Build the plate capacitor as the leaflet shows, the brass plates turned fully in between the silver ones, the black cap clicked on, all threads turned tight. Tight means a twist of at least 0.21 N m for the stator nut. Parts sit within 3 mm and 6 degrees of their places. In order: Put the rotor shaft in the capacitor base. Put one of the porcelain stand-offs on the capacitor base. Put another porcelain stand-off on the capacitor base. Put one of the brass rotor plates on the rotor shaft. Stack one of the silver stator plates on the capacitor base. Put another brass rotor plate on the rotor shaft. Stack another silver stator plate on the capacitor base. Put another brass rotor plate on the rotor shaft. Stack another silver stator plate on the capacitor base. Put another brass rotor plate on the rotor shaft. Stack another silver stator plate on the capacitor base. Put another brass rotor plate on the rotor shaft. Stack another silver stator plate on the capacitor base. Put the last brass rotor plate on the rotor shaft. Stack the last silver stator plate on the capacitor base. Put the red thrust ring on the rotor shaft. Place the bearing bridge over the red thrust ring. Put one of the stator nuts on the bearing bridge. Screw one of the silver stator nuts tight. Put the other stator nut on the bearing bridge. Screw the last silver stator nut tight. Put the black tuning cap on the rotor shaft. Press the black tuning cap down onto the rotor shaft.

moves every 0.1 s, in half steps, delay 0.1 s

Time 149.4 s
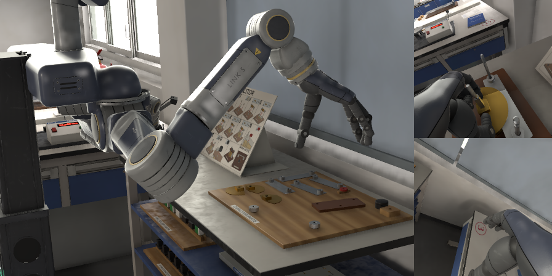C514 R550578533500600500599500514096t515488623i521606624m504606625r487607622l472604602e475576496 L447653829529594515544501410017t517476607i518432608m506456564r490458557l478459552e409613727

Lm500500506r500501504l501502505
L498498499m500500506r500500503l501501504
L498482499r500500502
L498454499r500500502
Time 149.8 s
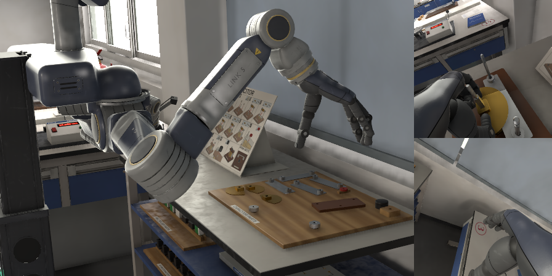C514 R551578533500600500599500514096t515488623i521606624m504606625r487607622l472604602e475576496 L447653829529595515544500410018t517476606i517430608m506456572r490460562l479461558e409613727

L498424499m500500501r500500502l500500502
L499402497r500500502e492468518
L512406483r500500502e494474515
L536428457500498500500e503494503
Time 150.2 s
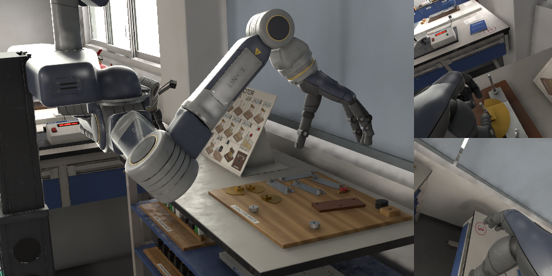C514 R551578533500600500599500514096t515488623i521606624m504606625r487607622l472604602e475576496 L448636829529594515544501410018t517476606i517430608m506456574r490460565l479461560e408609729

L556458435
L568484423
L572502418
L573508416498498499500
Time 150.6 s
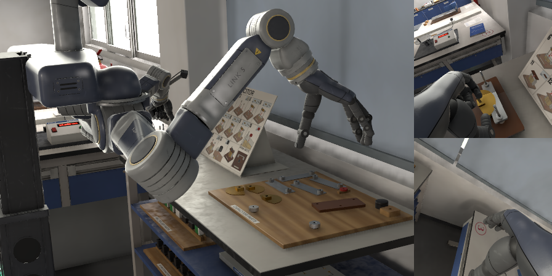C514 R551578533500600500599500514096t515488623i521606624m504606625r487607622l472604602e475576496 L461628814529594516545501411018t517476606i517430608m506456574r490460566l479461560e409611728

L571508415e527522483
L571510415499498502500e528516486
L571512415
L573512416
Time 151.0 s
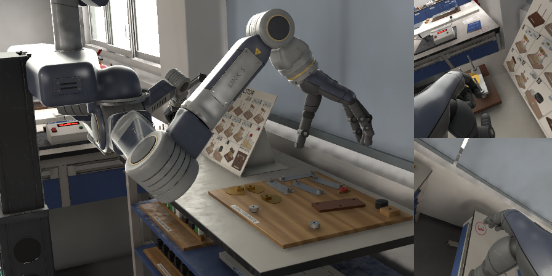C514 R551578533500600500599500514096t515488623i521606624m504606625r487607622l472604602e475576496 L476630796528594516546501411018t517476606i517430608m506456574r490460566l479461560e415617724

L572510418498498499500
L571512417e543506486
L570512419e545502487
L570514419499500502500e548500484
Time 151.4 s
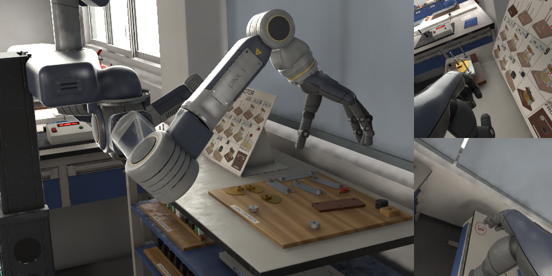C514 R551578533500600500599500514096t515488623i521606624m504606625r487607622l472604602e475576496 L492633778528595516547501412018t517476606i517430608m506456574r490460566l479461560e424620720

L570516419e554500482
L570516419498498499500e555498478
L570516419e557496474
L570518419500498500500e558492473
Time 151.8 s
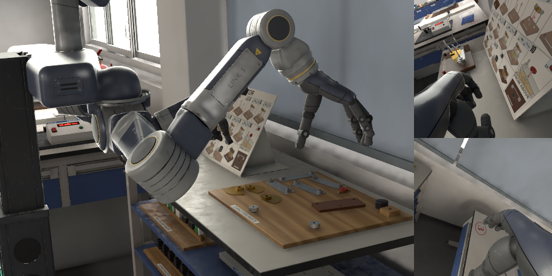C514 R551578533500600500599500514096t515488623i521606624m504606625r487607622l472604602e475576496 L508636760528595516548500412018t517476606i517430608m506456574r490460566l479461560e434620716

L567520420
L569522421
L569524421497500501500
L567524420497498501500
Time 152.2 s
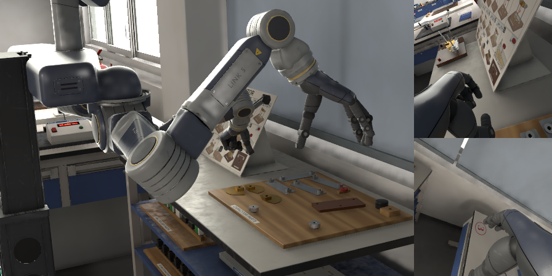C514 R551578533500600500599500514096t515488623i521606624m504606625r487607622l472604602e475576496 L524641742527595516549501413018t517476606i517430608m506456574r490460566l479461560e447619709

L567524420
L568524423e562472453
L566526422500498500500e561466444
L564532423e562462433
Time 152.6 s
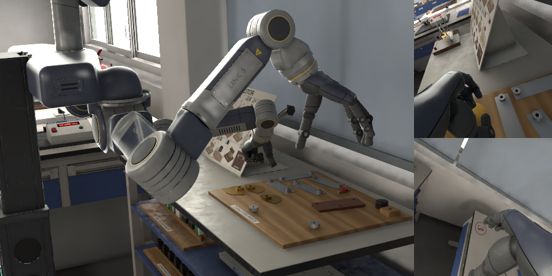C514 R551578533500600500599500514096t515488623i521606624m504606625r487607622l472604602e475576496 L539647724527595516550500413018t517476606i517430608m506456574r490460566l479461560e461614698

L554540436
L536546457
L517538477
L503516493
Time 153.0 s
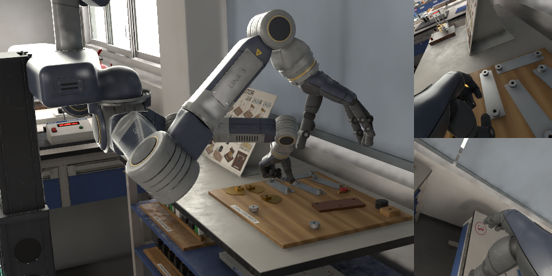C514 R551578533500600500599500514096t515488623i521606624m504606625r487607622l472604602e475576496 L550656712526595516551501414018t517476606i517430608m506456574r490460566l479461560e471607684

hold
hold
hold
hold
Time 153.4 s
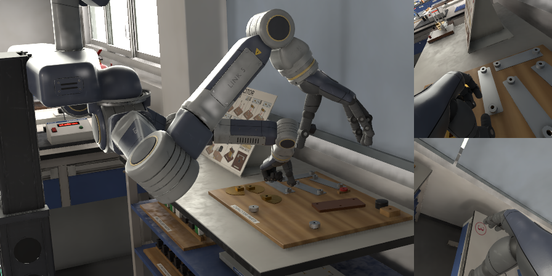C514 R551578533500600500599500514096t515488623i521606624m504606625r487607622l472604602e475576496 L550657711526595516551500414018t517476606i517430608m506456574r490460566l479461560e472607683

hold
L497498503
hold
hold
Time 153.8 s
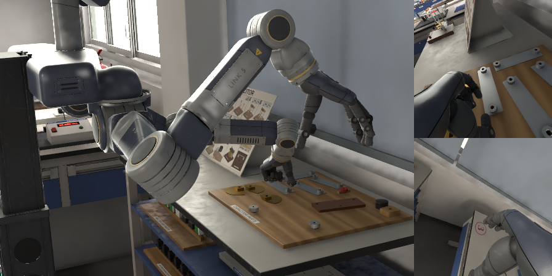C514 R551578533500600500599500514096t515488623i521606624m504606625r487607622l472604602e475576496 L550657711526595516551500414018t517476606i517430608m506456574r490460566l479461560e472607683

hold
L507512505
L515526511
L511532509
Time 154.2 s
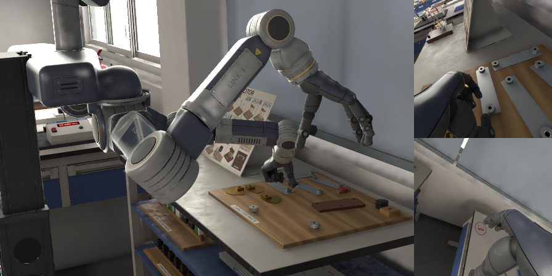C514 R551578533500600500599500514096t515488623i521606624m504606625r487607622l472604602e475576496 L552659712526595516551500414018t517476606i517430608m506456574r490460566l479461560e473606682

L505532504
L499518502
L496504500
Li499501500
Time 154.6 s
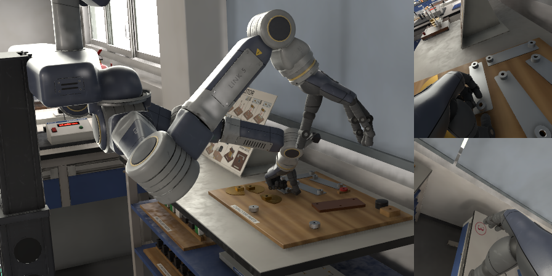C514 R551578533500600500599500514096t515488623i521606624m504606625r487607622l472604602e475576496 L554665713526595516551500414018t517476606i517430608m506456574r490460566l479461560e477600675

hold
hold
hold
L494498499
L491498500
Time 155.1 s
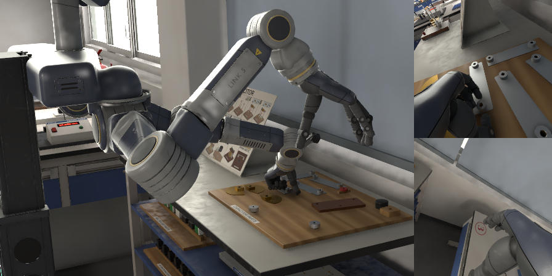C514 R551578533500600500599500514096t515488623i521606624m504606625r487607622l472604602e475576496 L554665713526595516551500414017t517476606i517431608m506456574r490460566l479461560e477600675

hold
Li500499500
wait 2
Lt501495500i501505500
L496498500
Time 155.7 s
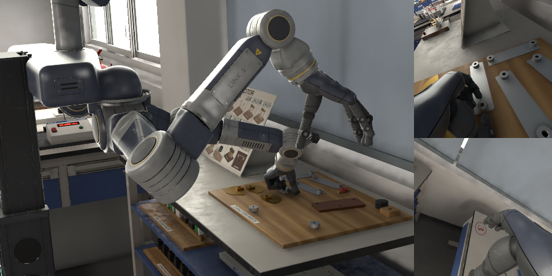C514 R551578533500600500599500514096t515488623i521606624m504606625r487607622l472604602e475576496 L553665713526595516551500414017t517476606i517430607m506456574r490460566l479461560e476602676

hold
Lt500498500i500505500
hold
Lt500498500i500505500
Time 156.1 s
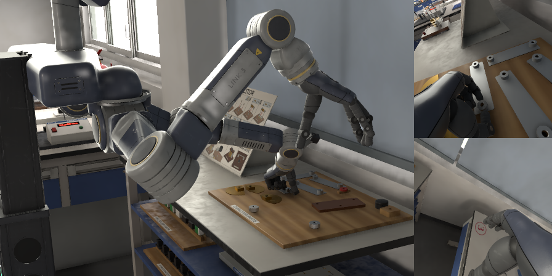C514 R551578533500600500599500514096t515488623i521606624m504606625r487607622l472604602e475576496 L553665713526595516551500414009t518471606i518436608m506456574r490460566l479461560e476602676

Lt500497500i501505500
Lt500497500i500500501
Lt500499499i500502499l500500499
Lt501496497i501505497m500500497r500499498l500500497
Lt501494496i502508495r500500497l501500497
Li501507496m500500497r500500497
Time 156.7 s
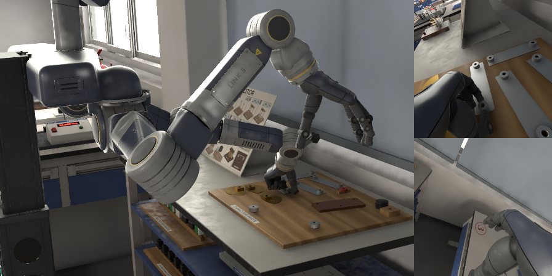C514 R551578533500600500599500514096t515488623i521606624m504606625r487607622l472604602e475576496 L553665713526595516551500414006t518469606i518440608m507456573r490460565l478461559e476602676

Lt500492497i501509496m500500497r500500497l501499498
Lm500500497r500500497l501499498
Lm500500497l500500498
Lm500500497r500500497l500500498
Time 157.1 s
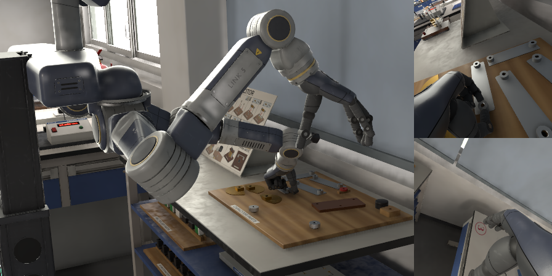C514 R551578533500600500599500514096t515488623i521606624m504606625r487607622l472604602e475576496 L553665713526595516551500414005t518468607i518440608m507456569r490460561l479460556e476602676

hold
L496482500m500500497r500499497l500499498
L496454500
L488428512
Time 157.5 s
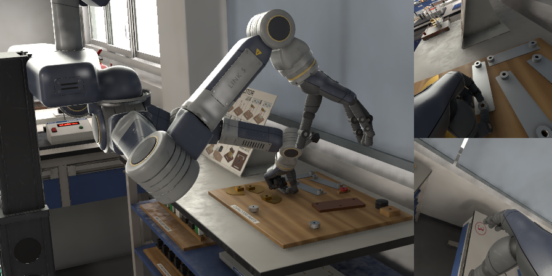C514 R551578533500600500599500514096t515488623i521606624m504606625r487607622l472604602e475576496 L553663713526595516551500414005t517468607i518440608m507456566r490459559l479460553e476602677

L472416529t501492496i502509495m500499498r500499499l500499498
L453422547
L439442565500498500500
L431460579r499499499e451524568
